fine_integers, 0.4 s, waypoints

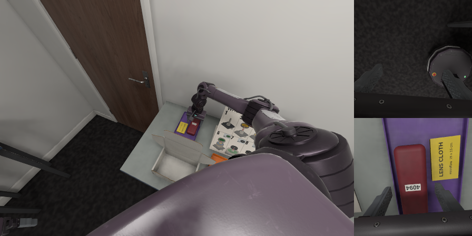R 491 -390 908, -1 1 -100, 80 59 0, 78. L 353 478 1046, 0 0 -100, 0 -100 0, 110. Base. Head -30 54. Camera 119 -36 1646, 51 -30 -81, -50 -87 0
49061,-38978,90814,-14113,-27968,-84,7800,35321,47781,104561,31403,4,-45,11000,0,0,0,-5255,9414

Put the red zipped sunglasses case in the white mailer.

49050,-38981,88076,-14128,-27995,-90,7800,35306,47786,104560,31395,4,-49,11000,-7,3,0,-5246,9416
